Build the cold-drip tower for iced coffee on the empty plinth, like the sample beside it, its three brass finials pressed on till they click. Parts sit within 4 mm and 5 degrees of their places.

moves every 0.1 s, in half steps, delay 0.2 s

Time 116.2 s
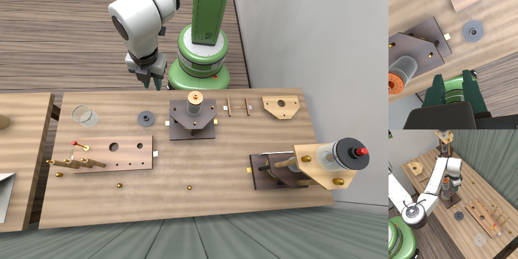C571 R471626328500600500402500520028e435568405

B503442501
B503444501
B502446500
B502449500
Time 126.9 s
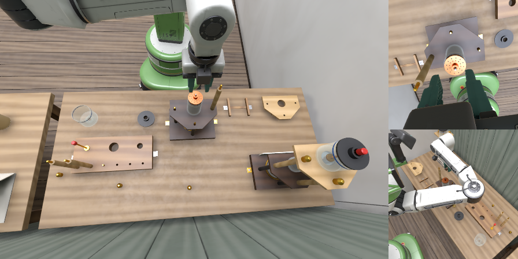C571 R506614318501600500400501494036e422563336

R397524455
R397524455
R399522454
R400530455
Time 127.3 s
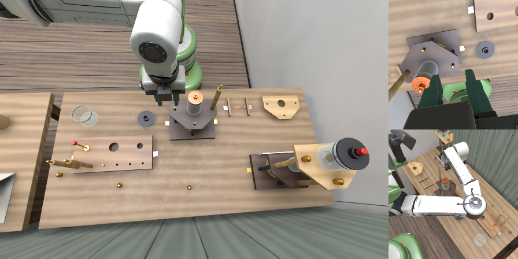C571 R484618309501600500400501493036e407567346

R400532455e463516538
R398532456e468508535
R400532455
R400534455
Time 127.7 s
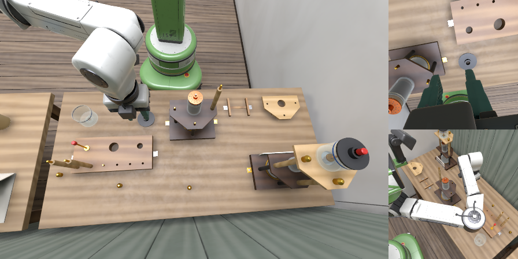C571 R460625298501600500400501493036e396571357

R400534455
R401536457e490516514
R402538456e494510509
R402536456e497512507
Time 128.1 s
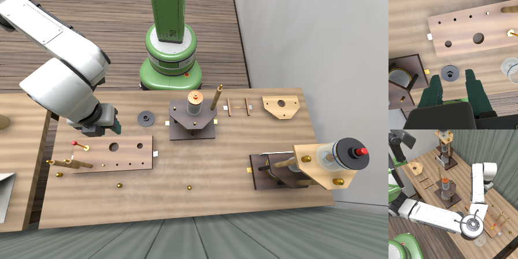C571 R439632288501600500400501493036e392576361

R402540456e503514498
R403542458
R405544457
R410544460
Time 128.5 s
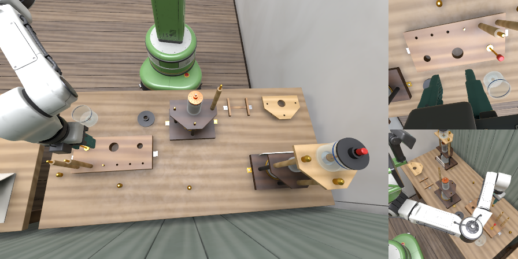C571 R421639280501600500400501493036e392578362

R432542468
R453534478
R478520488
hold
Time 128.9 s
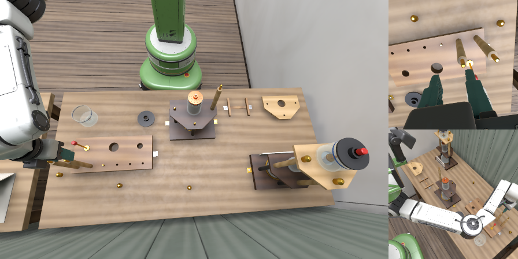C571 R402649273501600500400501494036e396582358

hold
hold
hold
hold
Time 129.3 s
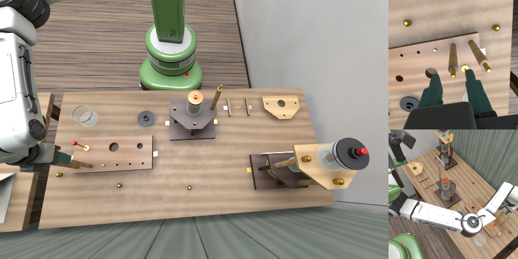C571 R400652271501600500400501493036e398584357

R500516500e502500499
R501538502
R501558502
R503566501500500500464
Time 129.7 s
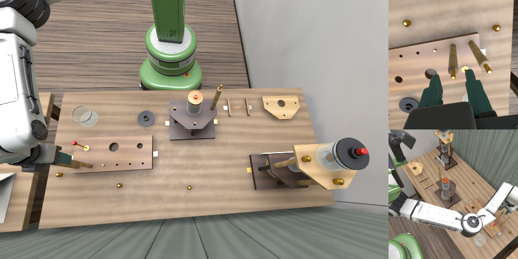C571 R399654271500600500400500494036e398583357

R500556500
R500540500
R500520500
hold
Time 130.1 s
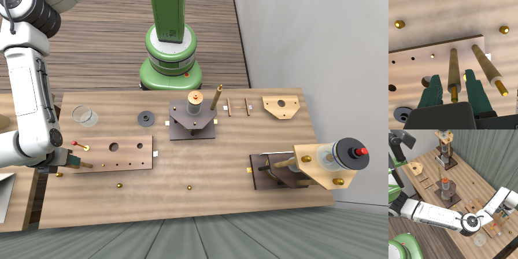C571 R400666271501600500400501494036e400590356

R500500500
hold
hold
R500478500
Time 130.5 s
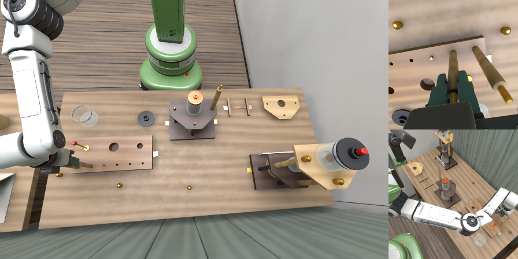C571 R400668271501600500400500494017e401592356

R504456502
R520448509e480470510
R540452514e480474513
R568454525e478478517
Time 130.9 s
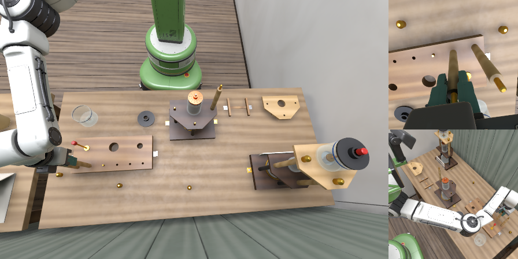C571 R400662271500600500400500494017e400590356

R590454532e479480519
R600456537
R604458535
R605460537
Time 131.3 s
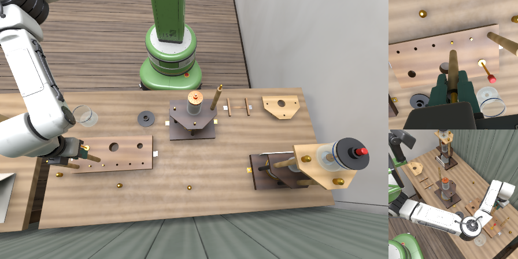C571 R418652278500600499400500494017e395584360

R605460537e505484490
R608462538e511484484
R608464538e516484477
R608466538
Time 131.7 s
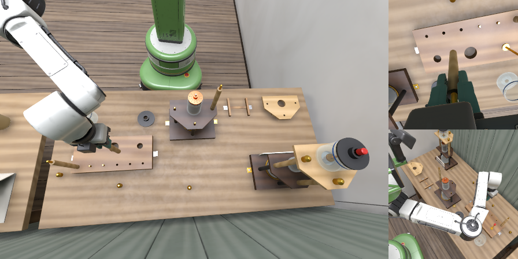C571 R437644284500600499400500494017e395582360

R605466537
R605468537
R608468538e537486462
R608468538e546480456
